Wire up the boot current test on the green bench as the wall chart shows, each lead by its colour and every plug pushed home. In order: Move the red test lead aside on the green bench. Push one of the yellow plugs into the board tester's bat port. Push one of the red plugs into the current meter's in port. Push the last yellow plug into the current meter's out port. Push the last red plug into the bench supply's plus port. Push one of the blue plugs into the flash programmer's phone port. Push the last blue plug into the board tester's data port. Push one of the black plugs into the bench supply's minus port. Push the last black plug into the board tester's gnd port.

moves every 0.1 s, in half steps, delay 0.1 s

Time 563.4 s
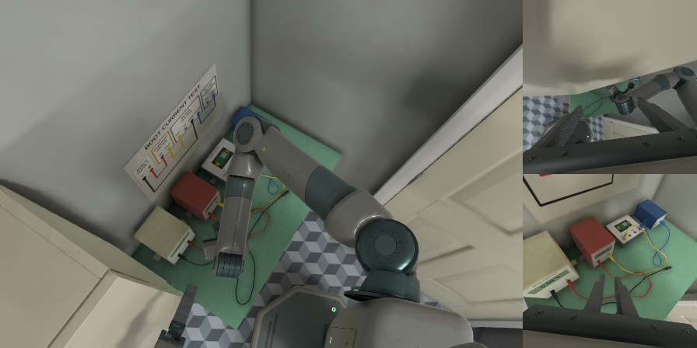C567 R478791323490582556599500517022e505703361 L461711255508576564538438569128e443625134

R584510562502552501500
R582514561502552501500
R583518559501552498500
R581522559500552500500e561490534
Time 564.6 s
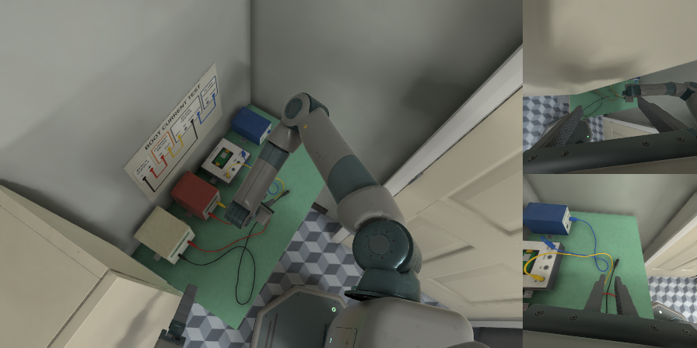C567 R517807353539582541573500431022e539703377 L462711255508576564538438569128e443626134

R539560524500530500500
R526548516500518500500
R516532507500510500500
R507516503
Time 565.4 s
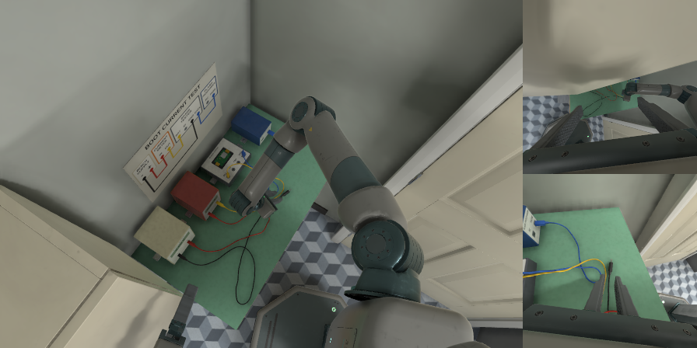C567 R524818358546582534559500419022e542706376 L462711255508576564538438569128e443626134

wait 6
R506498501
R515500507
R532504517
R549512529499500502500
R561524539
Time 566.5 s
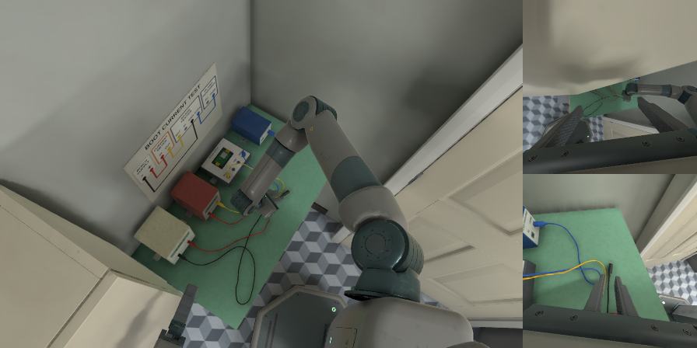C567 R527819360546582534559500419022e545706377 L461711255508576564538438569128e443626134

R564534542
R554536536
R537528525e511502500
R520520514e500500500
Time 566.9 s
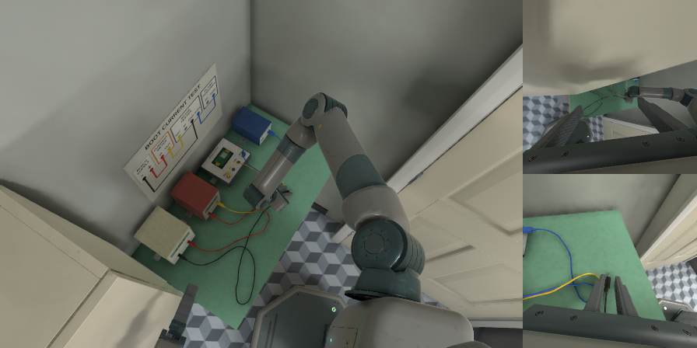C567 R536824367546582534559500419022e550705378 L462711255508576564538438569128e443626134

R509510504
R501504498
R496500494
R487498490
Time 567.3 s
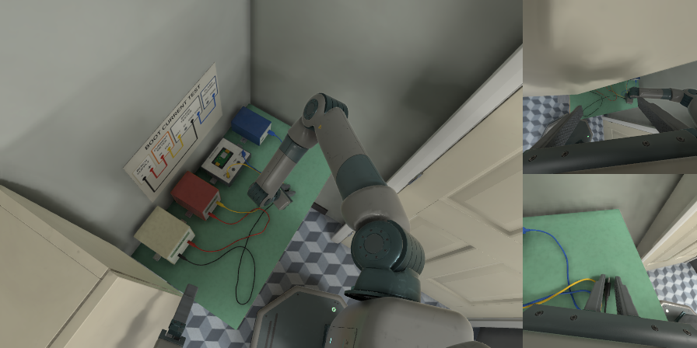C567 R538826368546582534559500419022e550705378 L461711255508576564538438569128e443626134

R479498484
R479498484
R483498488
hold
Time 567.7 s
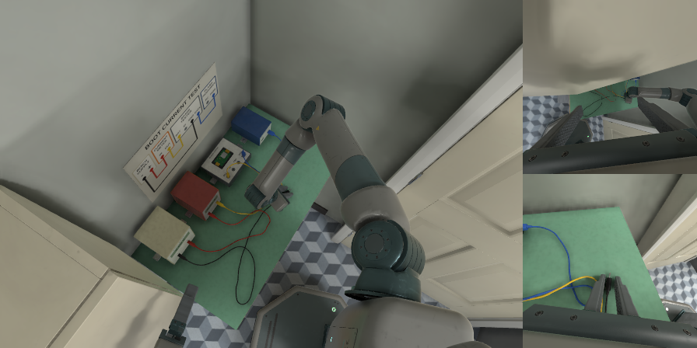C567 R535827366546582534559500419022e547707377 L462711255508576564538438569128e443626134

hold
hold
R501498498500500500478
hold
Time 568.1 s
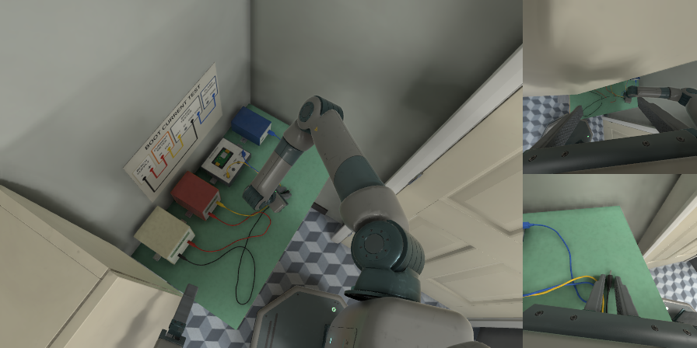C567 R534827366546582534559500419011e547707377 L462711255508576564538438569128e443626134

hold
hold
R501496498
R502492496
R502482496
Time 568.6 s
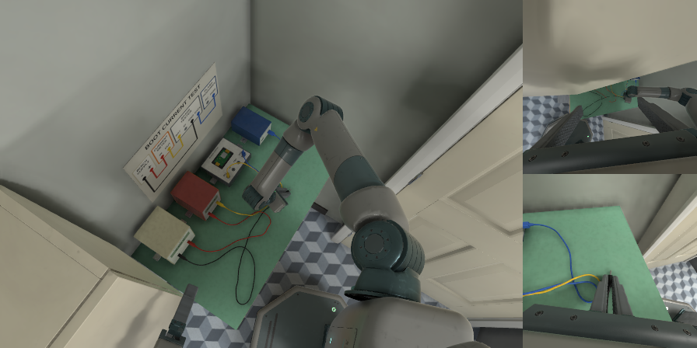C567 R534826365546582534559500419011e547707377 L461711255508576564538438569128e443626134

R504462495500502504500
R507444494500504509500
R510432492499512522500
R512430488499518532500
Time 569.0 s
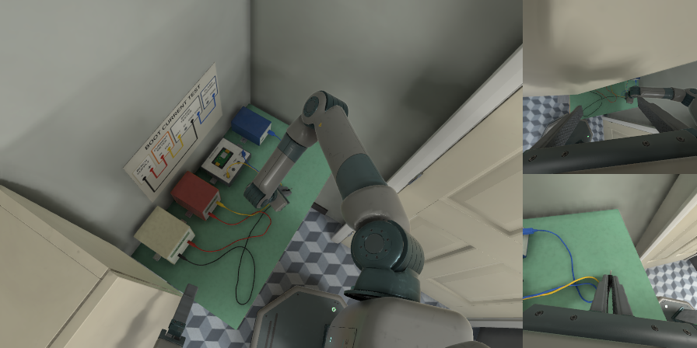C567 R534819365542584533557503418011e552701380 L461711255508576564538438569128e443626134

R514432484497524540500
R514434484498526543500
R510434487497526545500
R503436493499526546500
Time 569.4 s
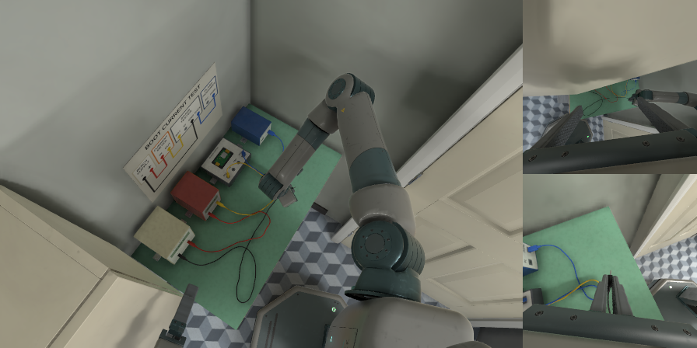C567 R536808363525593527543514411011e568688384 L462711255508576564538438569128e443626134

R489440504499526546500
R473448516498526543500
R455460526497524545500
R443472534497524545500
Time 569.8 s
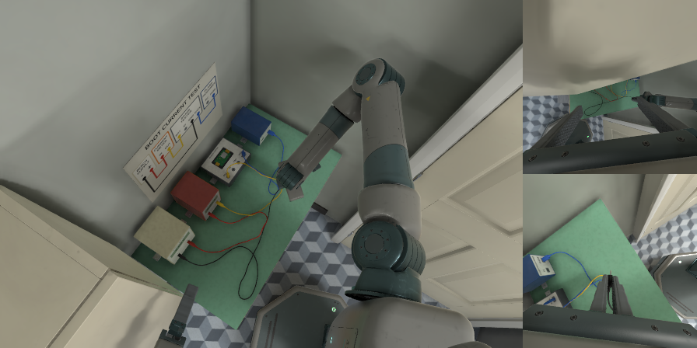C567 R533800365505597524525522406011e581677385 L462711255508576564538438569128e443626134

R437482537499524546500
R436490539499526546500
R436494539499526546500
R436496539499524546500
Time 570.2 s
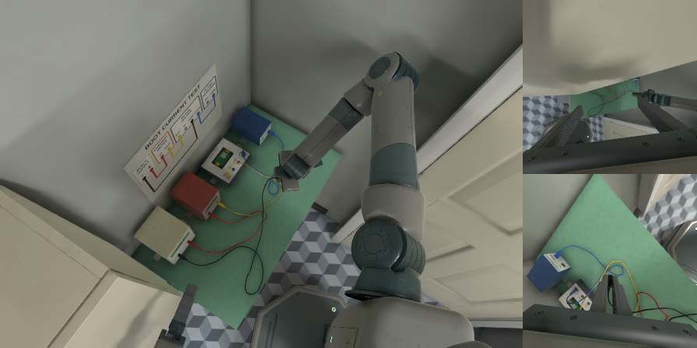C567 R522798371483596524504525403011e585673384 L462711255508576564538438569128e443626134

R436498539499524546500
R434500538499524546500
R434502538499526546500
R434504538499526546500
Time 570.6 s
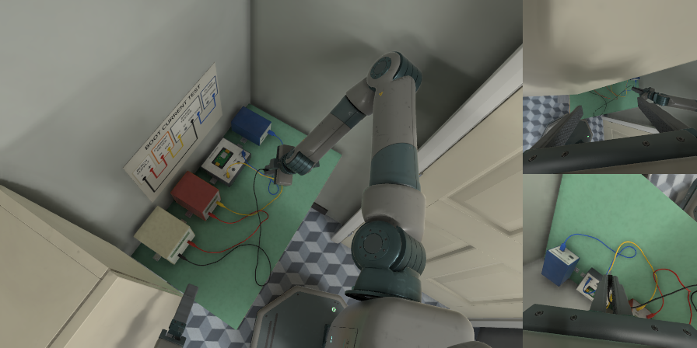C567 R511798379463589527484523404011e585673384 L462711255508576564538438569128e443626134

R437506537499526546500
R439508538499526546500
R439510538499526546500
R441512539499524546500
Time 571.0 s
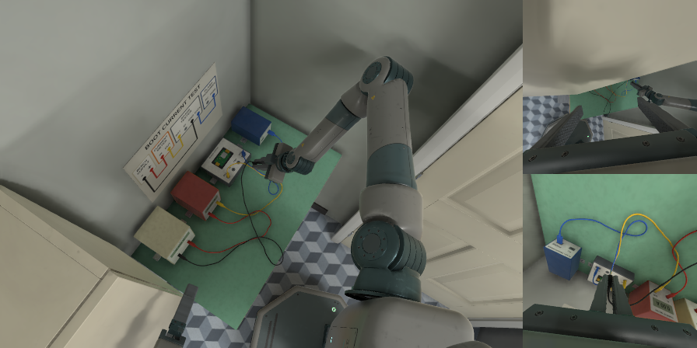C567 R502800385448579533467517407011e583677384 L462711255508576564538438569128e443626134

R441514537499524546500
R444520536497524545500e451562496
R448530532497522540500
R452540529499518532500
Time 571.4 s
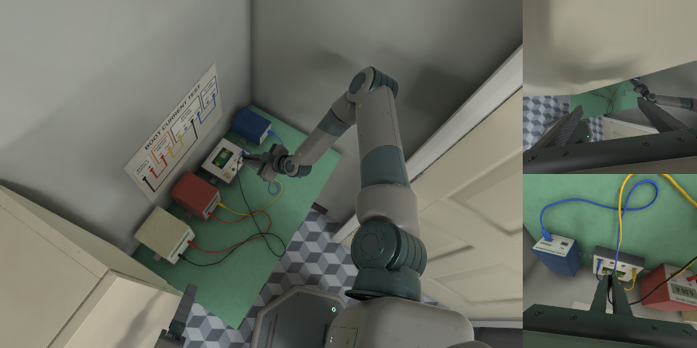C567 R491804392434563541451504413011e575688384 L462711255508576564538438569128e443626134

R468538518500512520500
R482530510
R495516502
hold
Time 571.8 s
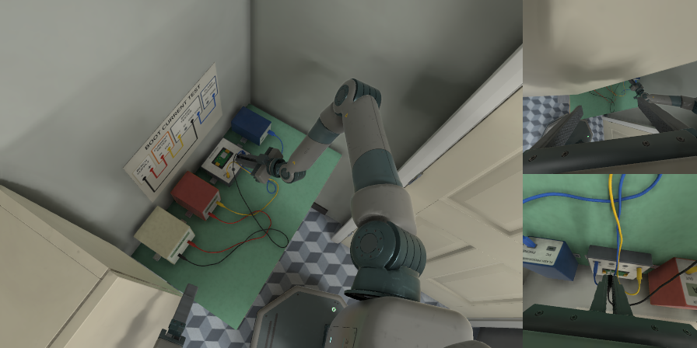C567 R487809394431557544446499416011e570695382 L461711255508576564538438569128e444626134

hold
hold
hold
hold
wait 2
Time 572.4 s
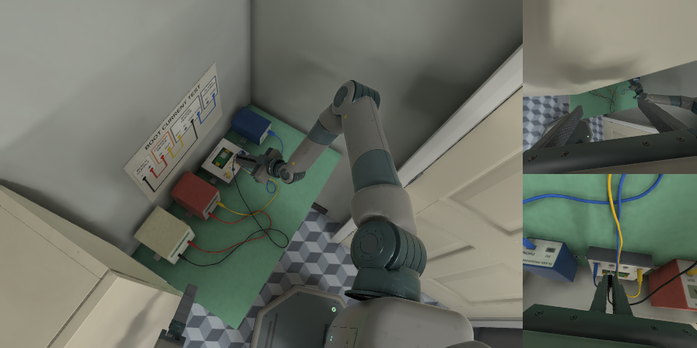C567 R487810394431557544446499416011e569696382 L462711255508576564538438569128e444626134

hold
R503490497
R506480496
R511454496
R511430496
R505410498
